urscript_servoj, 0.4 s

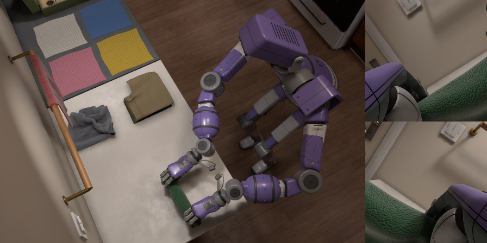R joints 102 -9 -85 52 5 -56 82, 713 153 887, 49 6 -87, 86 6 50, 31, tips 16 23 124, 21 68 125, 4 69 126, -12 64 122. L joints 83 55 -59 87 17 -35 61, 701 316 887, 50 0 -86, -86 -6 -50, 26, tips 15 -26 124, 21 -66 125, 4 -67 125, -13 -62 122. Torso joints 375. Base. Camera 865 578 2415, -20 -39 -90, -89 46 0
servoj([1.7717, -0.1495, -1.4900, 0.9107, 0.0841, -0.9782, 1.4373]) # right
rq_move(174) # right
set_thumb([0.016, 0.023, 0.124]) # right
set_index([0.021, 0.068, 0.125]) # right
set_middle([0.004, 0.069, 0.126]) # right
set_ring([-0.012, 0.064, 0.122]) # right
servoj([1.4415, 0.9536, -1.0352, 1.5203, 0.3027, -0.6069, 1.0584]) # left
rq_move(187) # left
set_thumb([0.015, -0.026, 0.124]) # left
set_index([0.021, -0.066, 0.125]) # left
set_middle([0.004, -0.067, 0.125]) # left
set_ring([-0.013, -0.062, 0.122]) # left
set_torso([0.375])
set_base([0.000, 0.000, 0.0000])

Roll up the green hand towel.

servoj([1.7672, -0.2620, -1.4938, 0.6964, 0.0311, -0.8680, 1.4712]) # right
rq_move(180) # right
set_thumb([0.015, 0.025, 0.124]) # right
set_index([0.021, 0.066, 0.125]) # right
set_ring([-0.012, 0.063, 0.122]) # right
servoj([1.4302, 0.9322, -1.0170, 1.4317, 0.2669, -0.5255, 1.0589]) # left
rq_move(190) # left
set_thumb([0.015, -0.026, 0.125]) # left
